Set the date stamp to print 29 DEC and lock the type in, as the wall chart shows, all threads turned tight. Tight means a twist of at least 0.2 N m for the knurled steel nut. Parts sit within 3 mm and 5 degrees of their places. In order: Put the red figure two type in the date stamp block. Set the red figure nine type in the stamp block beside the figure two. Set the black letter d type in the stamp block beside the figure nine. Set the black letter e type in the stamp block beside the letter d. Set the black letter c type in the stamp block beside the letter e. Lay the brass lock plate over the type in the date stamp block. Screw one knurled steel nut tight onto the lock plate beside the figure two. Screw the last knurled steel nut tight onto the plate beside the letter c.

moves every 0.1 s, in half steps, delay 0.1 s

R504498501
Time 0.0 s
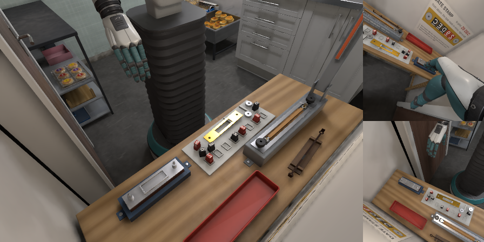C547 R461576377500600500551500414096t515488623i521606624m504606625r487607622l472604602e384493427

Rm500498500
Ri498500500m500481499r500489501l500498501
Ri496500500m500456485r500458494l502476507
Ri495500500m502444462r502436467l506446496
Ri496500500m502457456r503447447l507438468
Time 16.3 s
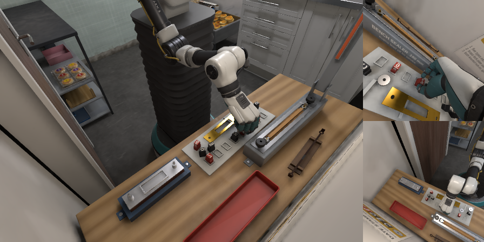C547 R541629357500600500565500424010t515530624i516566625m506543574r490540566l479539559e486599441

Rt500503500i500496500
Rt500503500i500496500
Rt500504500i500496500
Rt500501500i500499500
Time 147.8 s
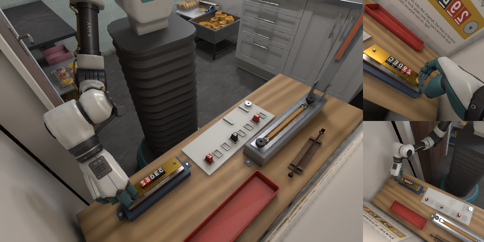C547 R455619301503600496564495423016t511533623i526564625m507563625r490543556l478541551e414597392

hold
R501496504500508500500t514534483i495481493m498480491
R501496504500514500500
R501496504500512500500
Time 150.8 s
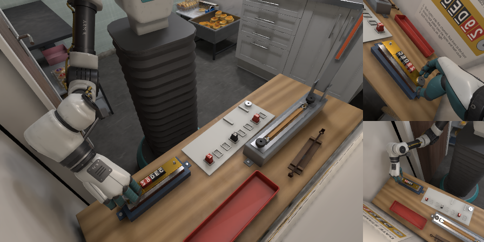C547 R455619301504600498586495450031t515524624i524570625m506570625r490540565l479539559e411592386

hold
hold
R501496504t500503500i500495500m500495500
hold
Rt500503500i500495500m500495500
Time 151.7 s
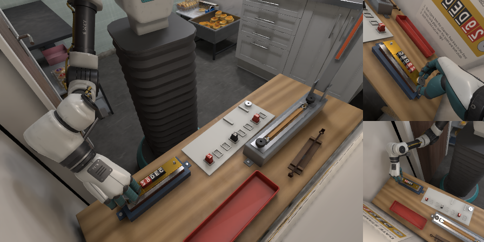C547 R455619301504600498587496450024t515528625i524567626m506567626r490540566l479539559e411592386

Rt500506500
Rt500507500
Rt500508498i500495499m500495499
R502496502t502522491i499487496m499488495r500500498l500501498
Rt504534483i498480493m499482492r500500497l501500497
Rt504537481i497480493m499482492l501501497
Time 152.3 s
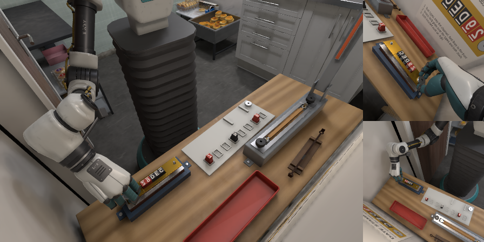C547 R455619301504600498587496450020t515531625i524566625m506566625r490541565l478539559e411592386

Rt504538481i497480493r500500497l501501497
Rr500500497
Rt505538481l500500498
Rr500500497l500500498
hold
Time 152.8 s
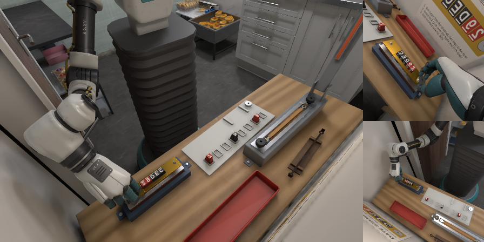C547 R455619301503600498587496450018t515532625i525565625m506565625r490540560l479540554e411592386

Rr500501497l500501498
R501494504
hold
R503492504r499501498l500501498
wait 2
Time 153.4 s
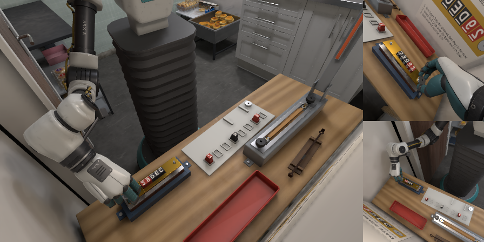C547 R455619301504600498587496450018t515532625i525565625m506565625r490542557l478541551e411592386

hold
R501494504500510500500
R501494506500520500500
R503494506500526500500
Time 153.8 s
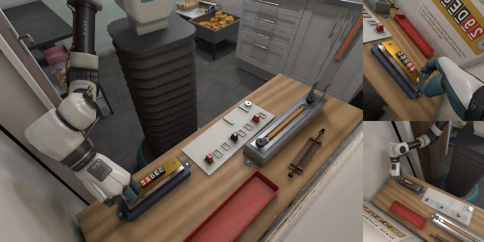C547 R455619301503600498584496446018t514532625i525565625m506565625r490542556l478542551e411592386

R503494504498528500500
R503496504498528500500
R501494504498526500500t509536482m500482492r500501500
R500494502500518500500
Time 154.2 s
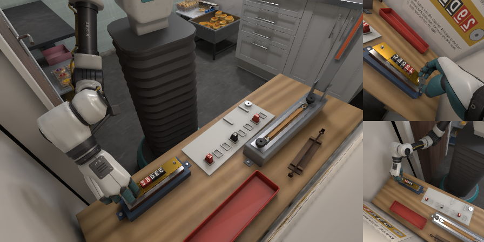C547 R456619301503600497572496431016t511533624i525564625m506566625r490542556l478542551e413595390

Rt512536482i495482493m499481491
R500494502
hold
Rt514537481
R500494502500504500500
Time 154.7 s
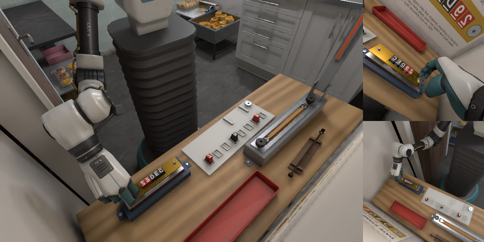C547 R456619301503600497569496428017t510533624i524564625m506566625r490543556l478542551e414596391

R500494502500512500500
R500494502500514500500
Rt515537481
R500494502498504500500
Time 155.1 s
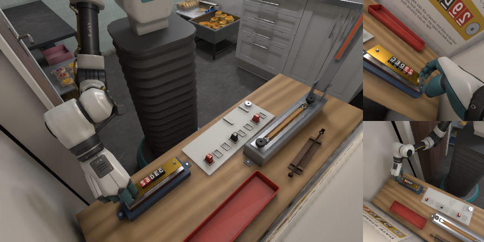C547 R456619301503600497565496424017t511533624i524564625m506566625r490543556l478542551e415597392

hold
hold
R500494502500510500500
R501494504500516500500
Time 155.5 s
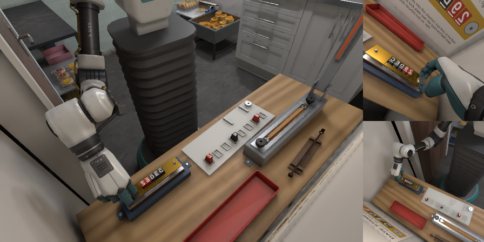C547 R455619301503600496564496423017t512533624i524564625m506566625r490543556l478542551e415597392

R501494504500514500500
Rt515537481i497480493
R500494502
hold
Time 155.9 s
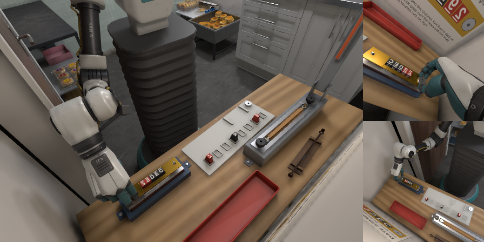C547 R456619301503600496559496419017t512533624i524564625m506566625r490543556l478542551e416598393

hold
R503494504500510500500t516537480i496480492
R503494504500516500500
R503494504500514500500
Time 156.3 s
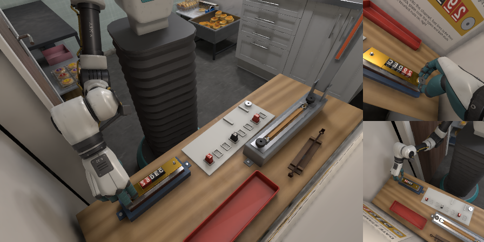C547 R456619301502600497556496417017t513533624i524564625m507566625r490543556l478542551e416598393

hold
R500494502
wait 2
R500494502500510500500
R500494502500516500500t517538480i496479492m499481491
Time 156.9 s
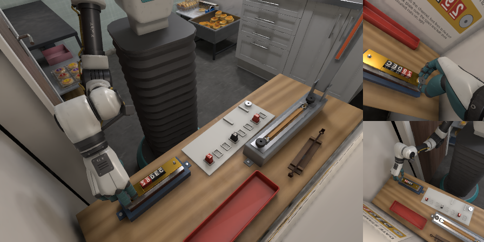C547 R456619301502600497553496415017t513533624i524564625m507566625r490543556l478542551e418599394

R503494504498514500500
hold
R501494504500504500500
hold
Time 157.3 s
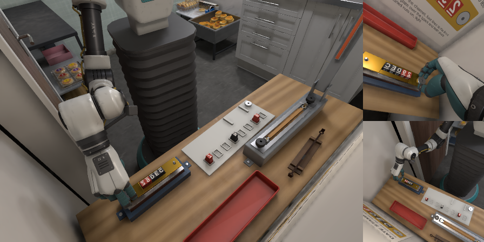C547 R456619301502600496547495412017t514533624i525564625m507566625r490543556l478542551e419600395

hold
Rt510520492i497489496m499490496
Rt499500500i500499500m500499500
Rt500498500i500502500m500502500
Rt500496500i500504500m500504500
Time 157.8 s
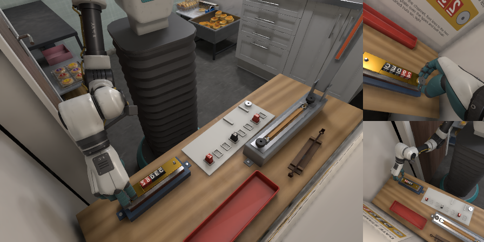C547 R456619301502600496547496412020t513531624i525565626m507568626r490543556l478542551e419599395

Rt502489499i500509499m500508499r500499502l500499501
Ri499509499m499508499r500497503l501497503
Rt502493500i499504500m499503500r500498506l501498505
R502498502t501499500i499499500m499497500r500499504
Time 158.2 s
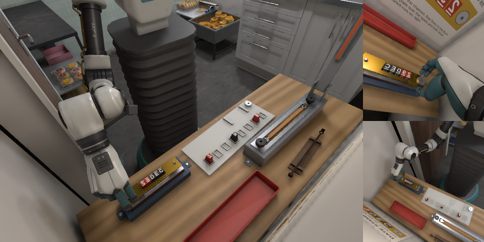C547 R455619302502600496546496411038t514522624i524574625m507576625r490541558l478540553e419599395

R507486507500494500500r500500503l500500502
R517466520500484502500i500498500r500500502l500500503
R536460541500464502500r500500502
R561474568500440502500r500500502l500500503
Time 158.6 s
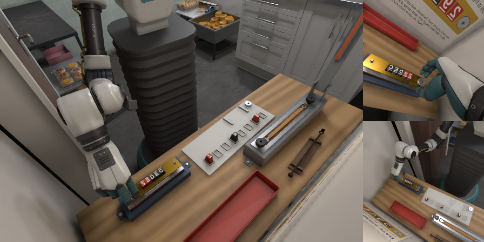C547 R458615304502600496552496415035t515522624i524572625m506572625r490540562l478539557e420599395

R576490588501422504500r500500502
R580496593503416504500r500500502
R582498593503416504500r500500502l501500501
R582498591504416501500
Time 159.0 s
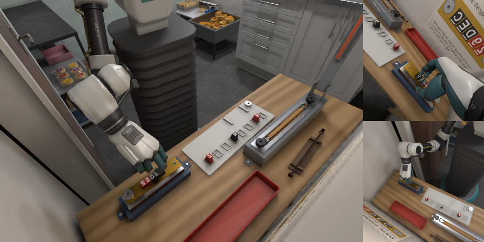C547 R472613321500600498588499453035t515522624i524572625m506572625r490540565l478539559e424601397

R575498584504424501500
R563496572502436500500
R542496548502458500500
R520496523502480500500
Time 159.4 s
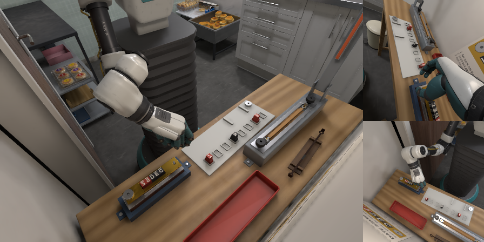C547 R486613336500600499600500500035t515522624i524572625m506572625r490540566l479539559e437601399

R505496507502494500500
hold
hold
hold
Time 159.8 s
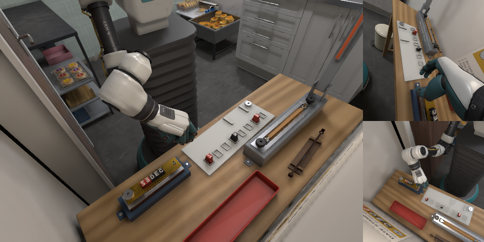C547 R487613337500600500600500506035t515522624i524572625m506572625r490540566l479539559e440600399

R503498504
R503500504
hold
hold
hold
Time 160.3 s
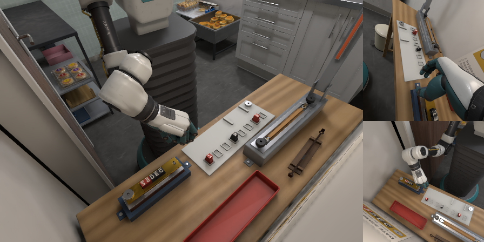C547 R487614337500600500600500506035t515522624i524572625m506572625r490540566l479539559e440600399

B499502503
B497510511
B493521524
B489532535
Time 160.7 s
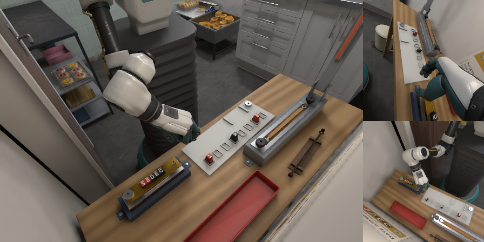C547 R489614338501600500600499507035t515522624i524572625m506572625r490540566l479539559e442600400

B485540545
B483545551
B481548555
B481549556
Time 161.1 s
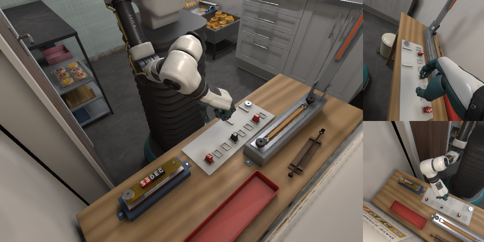C547 R521613360500600500598500521035t515522624i524572625m506572625r490540566l479539559e461600412

B482547554
B484542548
B487534539
B491524528
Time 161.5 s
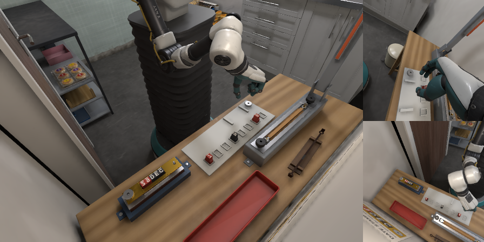C547 R548614386500600500593500536035t515522624i524572625m506572625r490540566l479539559e482600428

B495514517
hold
hold
hold
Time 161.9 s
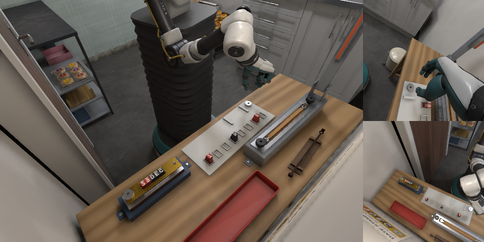C547 R555613393500600500592500540035t515522624i524572625m506572625r490540566l479539559e489600434

hold
hold
hold
hold
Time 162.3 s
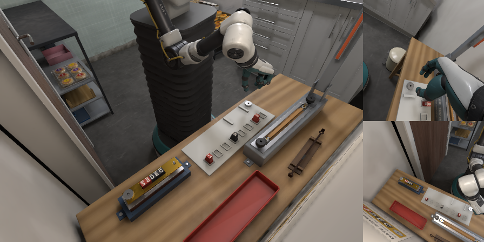C547 R555614393500600500592500540035t515522624i524572625m506572625r490540566l479539559e489600434

hold
hold
R498526500500518500500t500499500i500501500m500501500
R496554501500534500500
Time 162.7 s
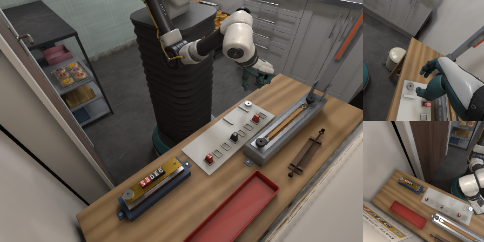C547 R555614393500600500592500539035t515522624i524572625m506572625r490540566l479539559e489600434

R496570501500538500500
R496564499498530500500
R498558500498518500500
R500546502
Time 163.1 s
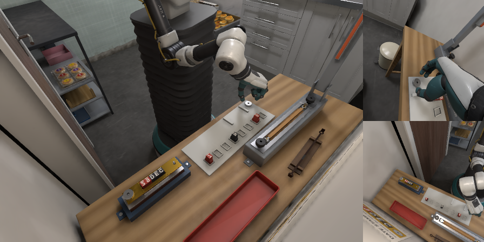C547 R554628392500600500599500516036t515521624i524573625m506572625r490540566l479539559e484605442

R500526502
hold
R498498502500500500500t499498501
R498498502t499497501
hold
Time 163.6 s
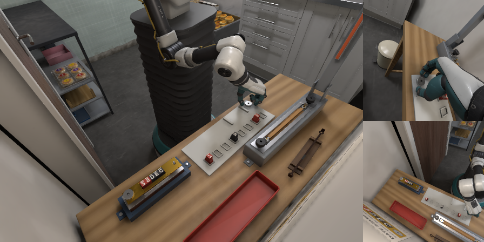C547 R554633392500600500599500515034t515523624i524573625m506572625r490540566l479539559e483606444

Rt499503500i500496500m500496500
Rt500504500
Ri500496500m500496500
Rt500503500i500496500m500496500
Rt500503500i500496500m500496500
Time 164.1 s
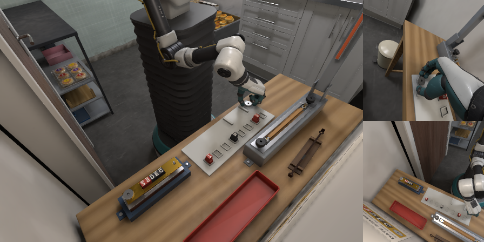C547 R554633392500600500599500515028t515526624i524569625m506569625r490540566l479539559e482606444

Rt500503500i500496500m500496500
Rt500503500i500495500m500496500
Rt500499500i499500500m500495500
Rt500504499i499499499m500499499
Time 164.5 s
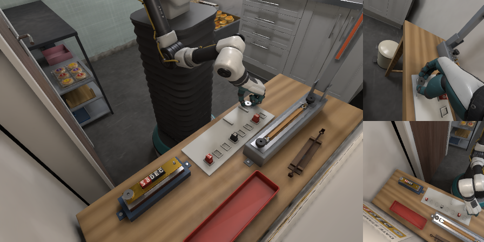C547 R554633392500600500599500515022t515528624i524565626m506564625r490540566l479539559e482606444

Rt501511497i499497498m500497498r500500497l500500498
Rt501514496i499495498m500497498
Rt500509498i500496500m500497499r500500497l501500497
R500478502i500495499m500496499r500500497l501501497
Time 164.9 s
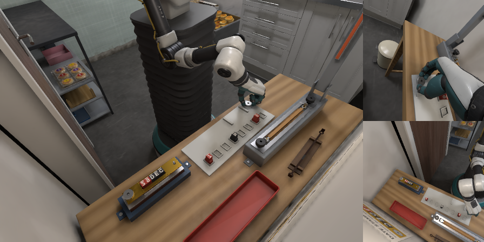C547 R554633392500600500599500515020t516530624i523565625m506564625r490540563l479539558e482606444

R500446502t500508498r500500497
R500418502t500509498i499494499m500495499r500500497l500500498
R500402502t501510498m500495498r500500497l500500498
R491408483500506500500i499494499l500500498
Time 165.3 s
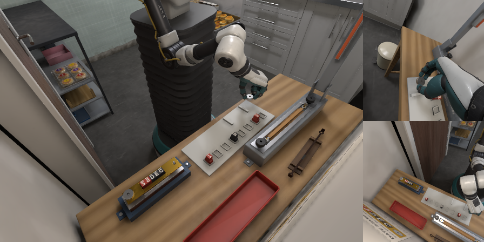C547 R554622392500600500599500515020t515529624i524565625m506564625r490540560l479540555e484605442

R474426449500514500500t501511497r500501497l500501498
R455452416500522500500t501513497m500495498l500501498
R444476391500528500500t501514496i499493498m500494498
R444492391500528500500r499501499
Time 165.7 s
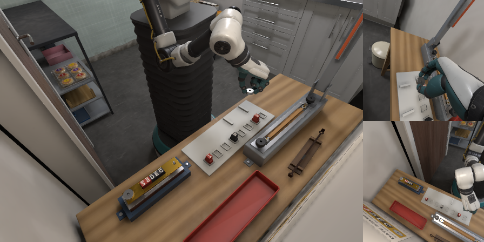C547 R548609380500600500600500504019t515530624i524564626m506564625r490541557l478541552e481601430

R452498408500526500500t501513496l500501499
R469496440500518500500r500501499
R486496474
hold
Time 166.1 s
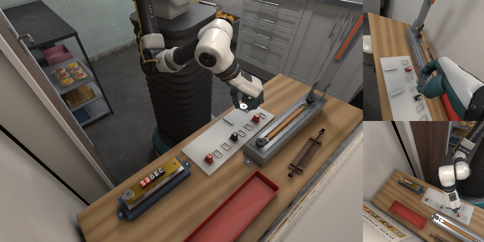C547 R539609363500600501599500488019t515530624i524564626m506564625r490542556l478542551e469596417

Rr500501500
hold
hold
B500494497
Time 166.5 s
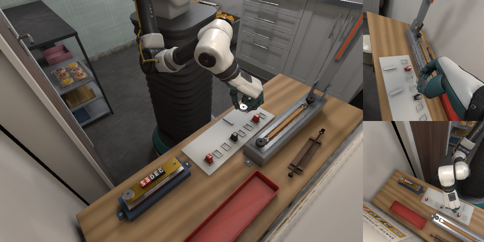C547 R539609363500600500599500488019t515530624i524564626m506564625r490542556l478542551e468595416

B501485492
B502474486
B502464480
B502456476
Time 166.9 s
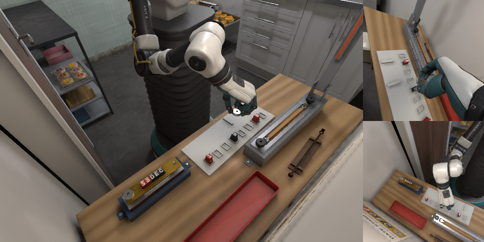C547 R531609356500600500599500485019t515530624i524564626m506564625r490543556l478542551e463595412

B502452474
B502451473
B502451473
B502454475
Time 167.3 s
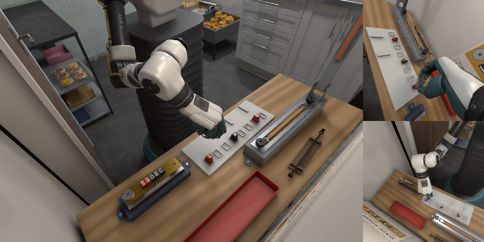C547 R505609336500600500597500478019t515530624i524564626m506564625r490543556l478542551e443595399

B502461479
B501469483
B501479488
B501490494
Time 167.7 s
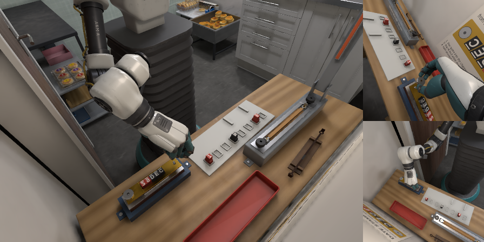C547 R487609324500600500596500472019t515530624i524564626m506564625r490543556l478542551e426595389

hold
hold
hold
hold
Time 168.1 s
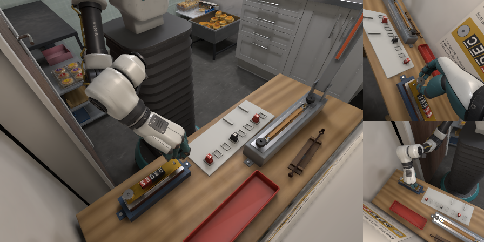C547 R485609323500600500596500471019t515530624i524564626m506564625r490543556l478542551e424596388

R494498499
hold
hold
hold
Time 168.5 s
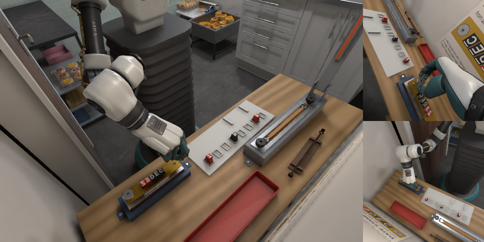C547 R484609322500600500596500471019t515530624i524564626m506564625r490543556l478542551e423595388

hold
hold
R499522504
R499544504
